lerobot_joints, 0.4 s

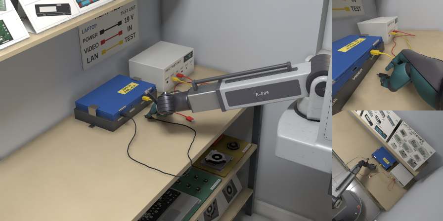R joints -18 72 93 -58 -59 146, 717 67 31, 67 3 -74, 4 -100 0, 9, tips 15 27 121, 16 67 123, 6 36 86, -9 31 78, -18 32 70. Torso joints 692. Base. Camera -300 1497 1074, 47 -72 -51, -84 -54 -2
{"j1.pos": -18.3, "j2.pos": 72.4, "j3.pos": 92.5, "j4.pos": -57.6, "j5.pos": -59.3, "j6.pos": 146.2, "grip.pos": 10, "thumb_x.pos": 15.5, "thumb_y.pos": 27.2, "thumb_z.pos": 121.4, "index_x.pos": 15.5, "index_y.pos": 66.6, "index_z.pos": 122.8, "middle_x.pos": 6.4, "middle_y.pos": 35.7, "middle_z.pos": 86.2, "ring_x.pos": -8.8, "ring_y.pos": 31.4, "ring_z.pos": 77.6, "little_x.pos": -18.1, "little_y.pos": 32.1, "little_z.pos": 69.8, "t1.pos": 692.4, "forward.pos": 0.0, "left.pos": 0.0, "turn_left.pos": 0.0}

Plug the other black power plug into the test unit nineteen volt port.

{"j1.pos": -18.0, "j2.pos": 70.9, "j3.pos": 102.8, "j4.pos": -58.4, "j5.pos": -58.0, "j6.pos": 147.4, "grip.pos": 15, "thumb_x.pos": 15.4, "thumb_y.pos": 25.1, "thumb_z.pos": 121.6, "index_x.pos": 15.5, "index_y.pos": 70.8, "index_z.pos": 122.9, "middle_x.pos": 6.4, "middle_y.pos": 36.1, "middle_z.pos": 87.3, "ring_x.pos": -9.4, "ring_y.pos": 31.3, "ring_z.pos": 77.8, "little_x.pos": -17.4, "little_y.pos": 32.8, "little_z.pos": 70.4, "t1.pos": 692.4, "forward.pos": 0.0, "left.pos": 0.0, "turn_left.pos": 0.0}
